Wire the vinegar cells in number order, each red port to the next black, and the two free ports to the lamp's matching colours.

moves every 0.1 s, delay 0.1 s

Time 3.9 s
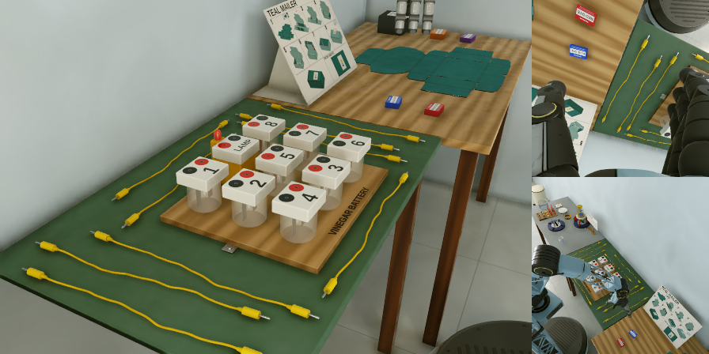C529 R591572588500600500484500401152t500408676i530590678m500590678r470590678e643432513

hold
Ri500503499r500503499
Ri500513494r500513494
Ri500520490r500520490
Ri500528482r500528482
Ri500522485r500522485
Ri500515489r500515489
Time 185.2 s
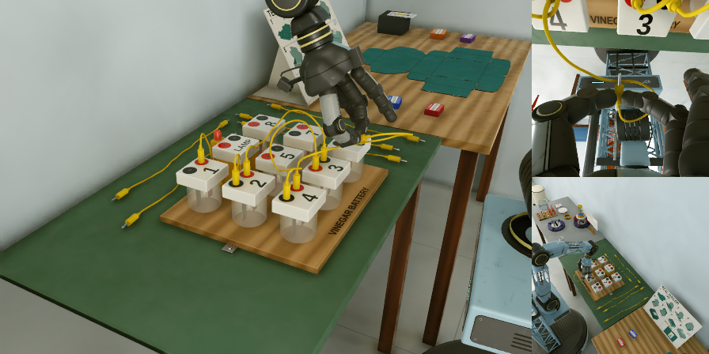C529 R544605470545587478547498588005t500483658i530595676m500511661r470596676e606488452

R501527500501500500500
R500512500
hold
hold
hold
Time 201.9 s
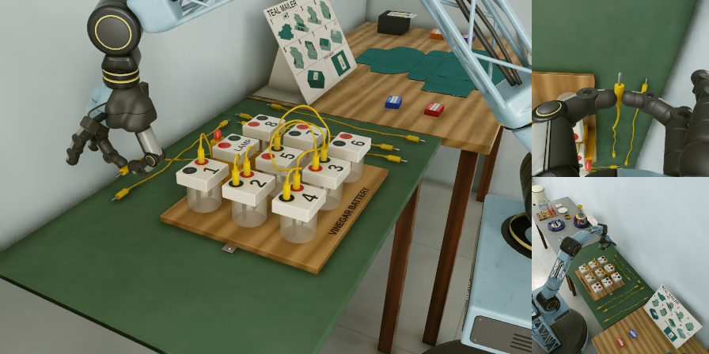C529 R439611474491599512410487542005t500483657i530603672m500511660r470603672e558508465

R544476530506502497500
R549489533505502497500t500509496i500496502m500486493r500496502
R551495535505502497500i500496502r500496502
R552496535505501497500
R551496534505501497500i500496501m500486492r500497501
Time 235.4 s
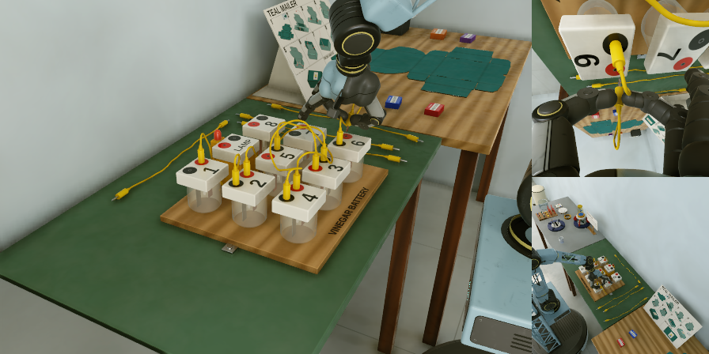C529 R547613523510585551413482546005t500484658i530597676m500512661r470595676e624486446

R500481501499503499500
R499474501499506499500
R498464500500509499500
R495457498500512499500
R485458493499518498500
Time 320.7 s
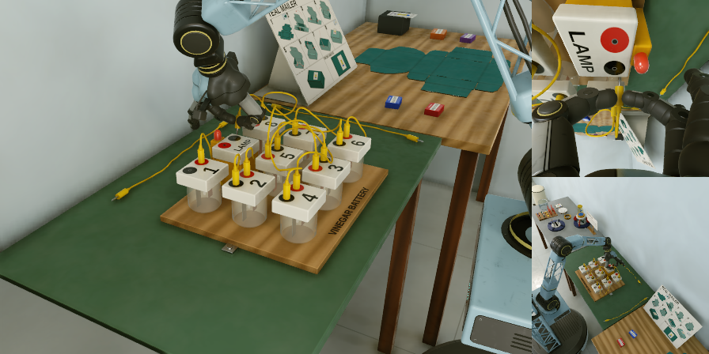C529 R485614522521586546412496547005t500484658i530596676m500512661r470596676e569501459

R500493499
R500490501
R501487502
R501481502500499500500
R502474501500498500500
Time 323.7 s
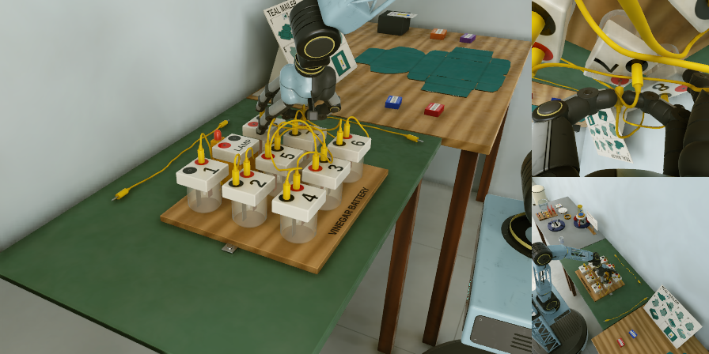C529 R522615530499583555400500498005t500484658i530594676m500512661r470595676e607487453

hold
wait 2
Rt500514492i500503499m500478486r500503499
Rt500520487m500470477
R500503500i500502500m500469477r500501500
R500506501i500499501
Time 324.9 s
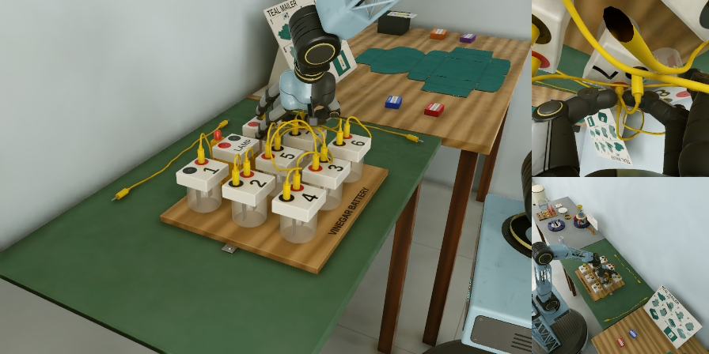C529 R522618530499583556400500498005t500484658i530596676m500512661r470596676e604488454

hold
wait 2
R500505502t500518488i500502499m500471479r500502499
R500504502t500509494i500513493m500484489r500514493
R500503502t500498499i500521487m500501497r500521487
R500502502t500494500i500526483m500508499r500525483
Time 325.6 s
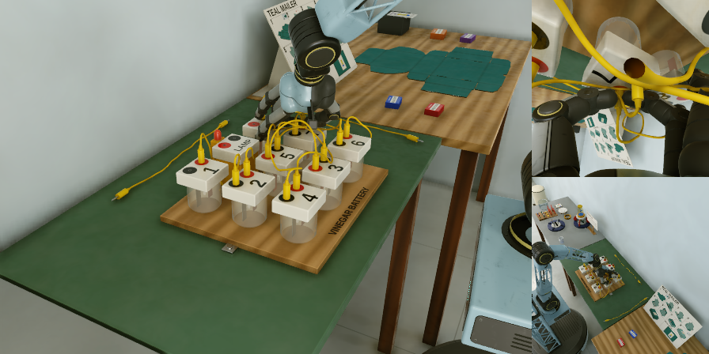C529 R522619530498583556400500498005t500484658i530598675m500512661r470599675e604488454

R500500501t500493501m500509500r500516489
R500497499t500492502i500510492r500510492
R501495498t500494501m500503501r500505496
R501493496t500497500i500502498
R505485492t500501500
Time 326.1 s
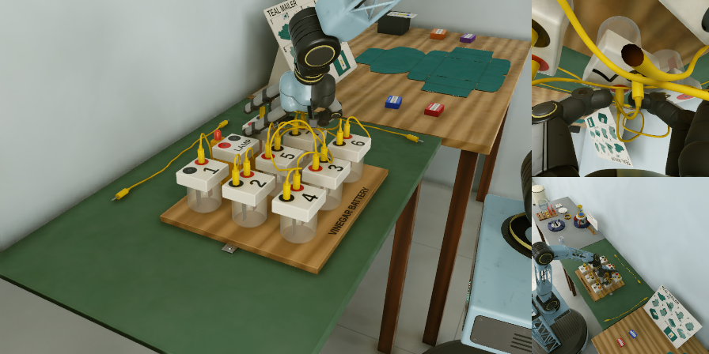C529 R522618530499583555400500498021t500477658i530622659m500521660r470623658e605488454

R510476490i500504496
R517468494497499500500
R518465501494498500500m500499500
R510466510490496500500
R498471516487494499500i500503497m500498499
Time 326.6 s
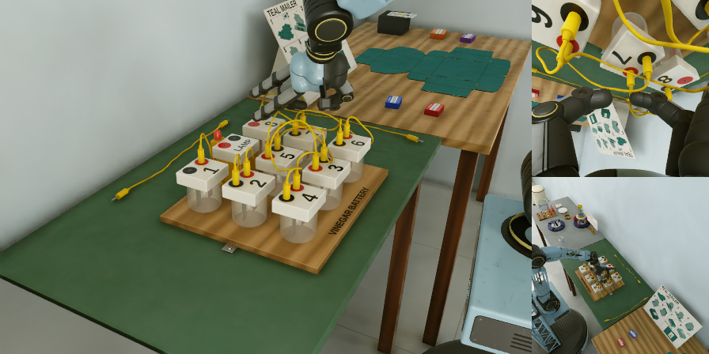C529 R529603527497586551400499495020t500477658i530622660m500521661r470625657e621486448

R491475522485493499500
R501479524486492500500i500503497
R521487528488489501500
R537494531490487501500
R546497532492486500500
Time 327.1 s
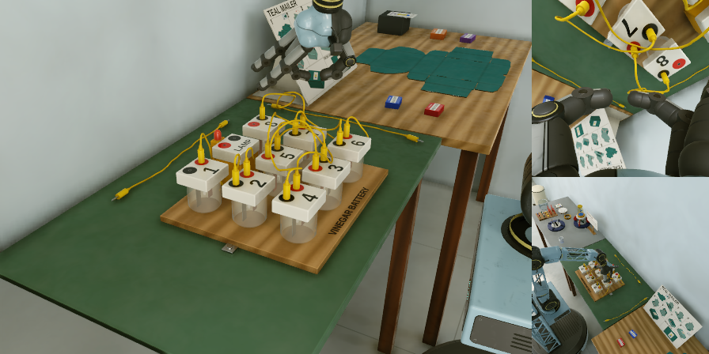C529 R531594537493595530402498482019t500478658i530621660m500520660r470625657e621486450

R549499532492486500500i500503497
R551500533492486500500
R552500534492486499500
R552500534492485498500i500503497
R552500534492485498500
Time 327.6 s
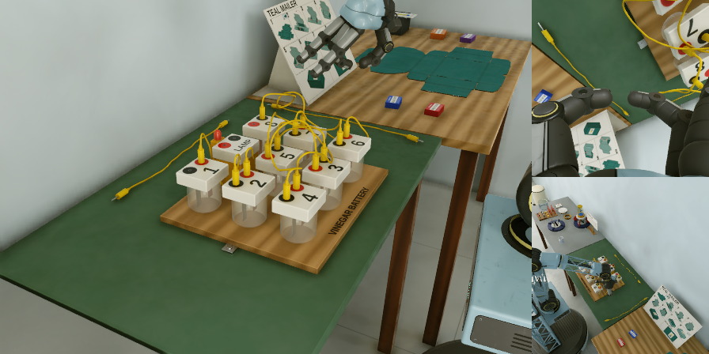C529 R559593556487599510411492456019t500477658i530620661m500520660r470625657e621486455

R552502533492485498500i500503497
R552506531492485497500i500503497
R547519525494487497500i500503497
R541534516495489497500i500503497
R531548503498492498500i500503497
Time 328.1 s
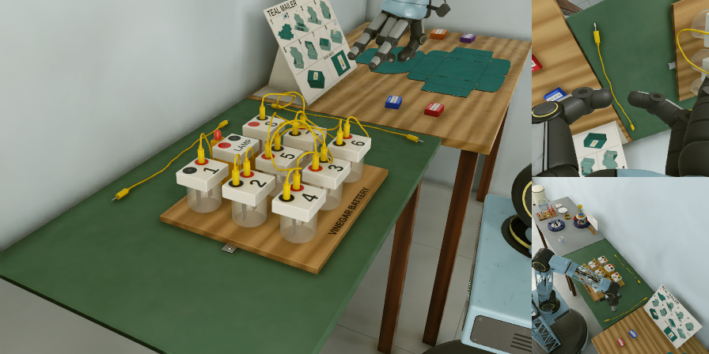C529 R583596570489599495423488437019t500477658i530617663m500520660r470625657e613488467

R522555495500495499500
R517557490501497499500i500505496
R515554491500497499500i500506495
R512544493500497499500e486507515
R509531495i500505496e488506511
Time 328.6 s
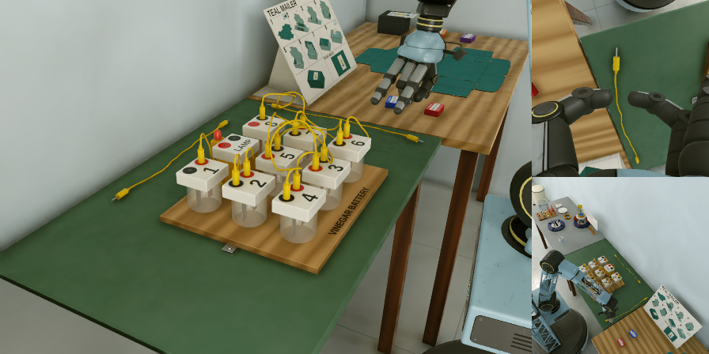C529 R596626568491599491430487429019t500477658i530618663m500520660r470625657e606493480

R504516497i500505496e494503505
Ri500505496e499500501
Ri500504497
hold
R500500500
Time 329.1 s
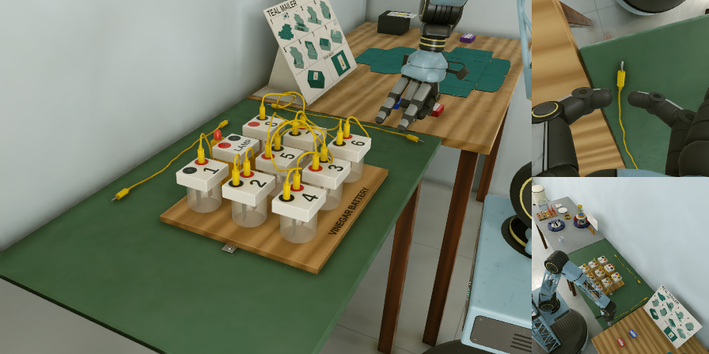C529 R597632567492599491431488429019t500477658i530624658m500520660r470625657e605493481

hold
R500505499
R499513498500501500500
R498522497500502500500
R498526496500502500500e488507512
R498524496500502500500e486507511
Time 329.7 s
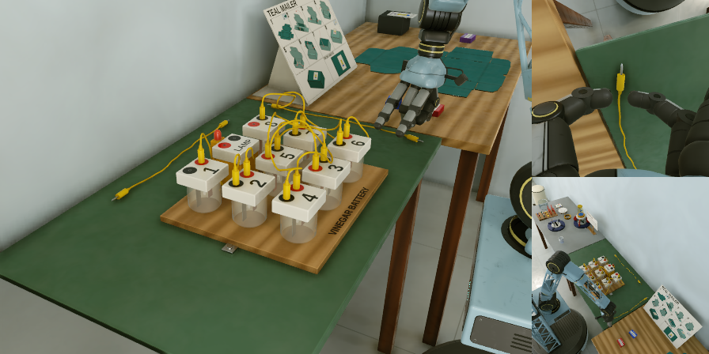C529 R597637567491599491430488430019t500477658i530624658m500520660r470625657e603494484

R498519498e490505509
R499512499e495503506
R500505500e498501502
hold
hold
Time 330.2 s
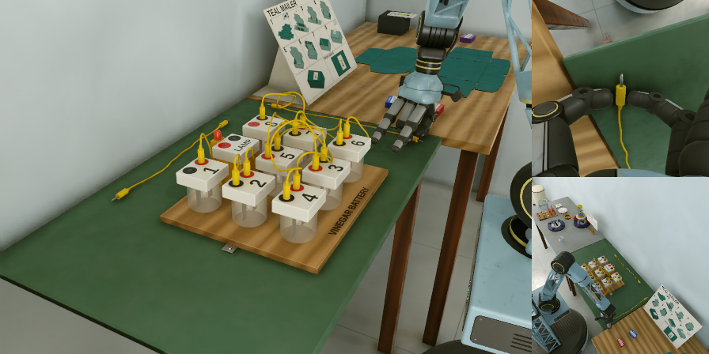C529 R596645566491599491429488431018t500478657i530624658m500520660r470625657e599497488

Rt500501501m500498500
Rt500504501m500495500
hold
Rt500504500m500495500
Rt500503500m500495500
Rt500503500m500495500
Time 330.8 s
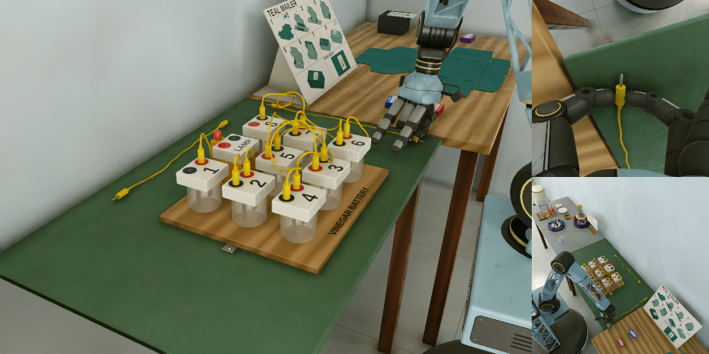C529 R596645566492599492429488431009t500482657i530624658m500515660r470625657e598497488

Rt500500501m500501500
Rt500501499i500499500m500496497r500498501
Ri500498502r500496503
R500499500t500502499i500497503m500494498r500496504
R500495500i500499501r500494505
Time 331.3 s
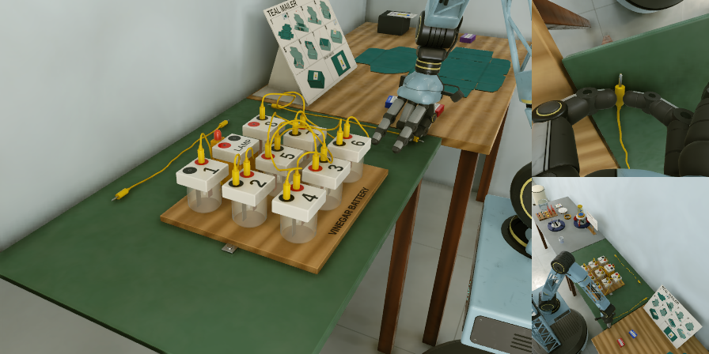C529 R596646566491599491429488431007t500483657i530620661m500513659r470622659e599497488

R501486501i500499501m500496499r500493505
R501475501t500503499m500496499
R501460501t500504499i500498502m500495498r500494504
R500448501t500504498i500497502m500494497r500495504
R500441501t500505498i500497503m500493497
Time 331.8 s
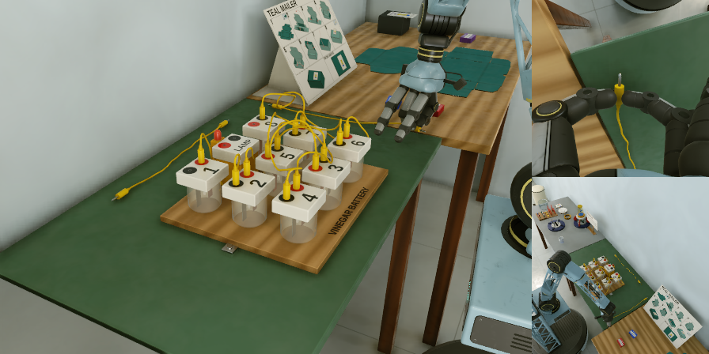C529 R597635566491599491429488431005t500483658i530619662m500512660r470614665e603494482

R498440500t500506497i500497502m500492496r500494504
R488444496500504500500i500495503m500491496r500494504
R475451492501508500500t500507497i500496503m500490495r500494503
R459467486501513500500t500507496m500489494r500495503
R448483482501518500500t500508496i500502498m500488494r500495503
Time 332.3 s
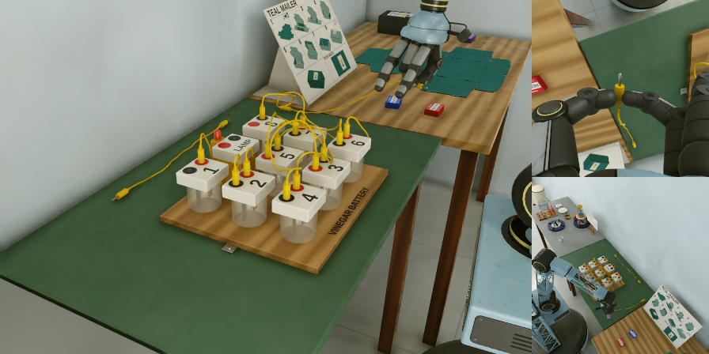C529 R590604564491599494424489436005t500484658i530609670m500512660r470605671e616488463

R442493481501520500500i500501499m500487493r500495503
R442495480502520500500
R442496480502519500500t500509495i500502499m500486492r500495502
R442496480502519500500
R442496480504520501500i500502498r500496502
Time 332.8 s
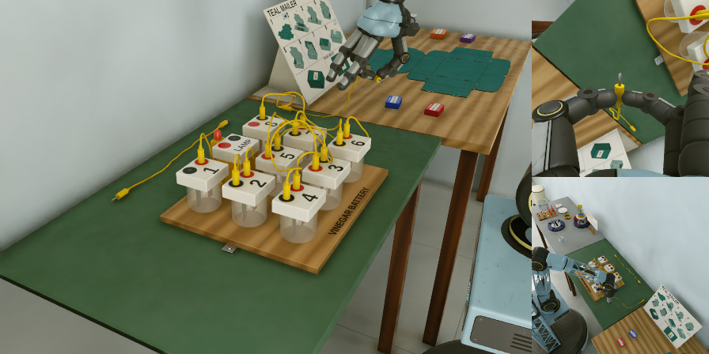C529 R560600554491600501406492467005t500484658i530607671m500512660r470599674e615487458

R442496480506520501500
R444496480508519501500i500499500r500498501
R445497482509519500500i500495503r500498501
R449497482510518500500i500493504
R452497482511517499500
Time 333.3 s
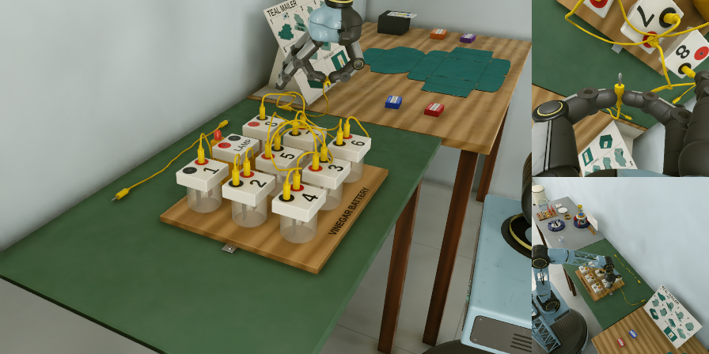C529 R534599545493599515400494498005t500484658i530607670m500512660r470595676e611487456

R453497483511516498500
R451497483512517497500i500496502
R448498482512517497500e455510492
R445501481513518495500e444515492
R444507481513519494500e438521499
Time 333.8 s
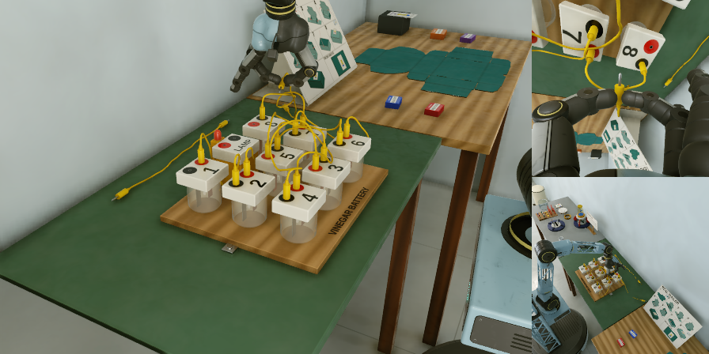C529 R506597535507593536405496530005t500484658i530599675m500512660r470595676e589492453

R454527485510515495500i500498501e442523503
R474542492506509497500e453521502
R489542496503504499500
R496532498
R501516500
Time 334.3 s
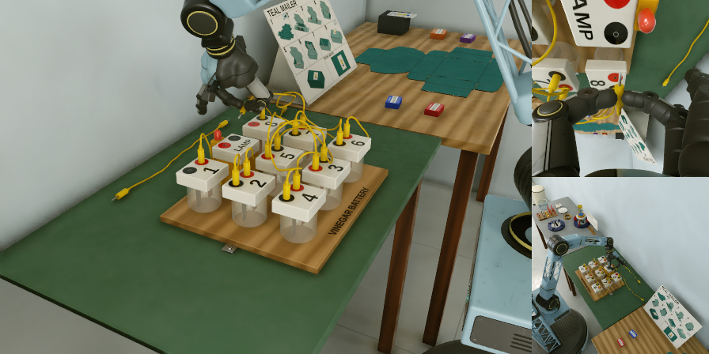C529 R489612529521586545412497548005t500484658i530597676m500512660r470595676e568501454

R501506500500500500500
hold
hold
hold
hold
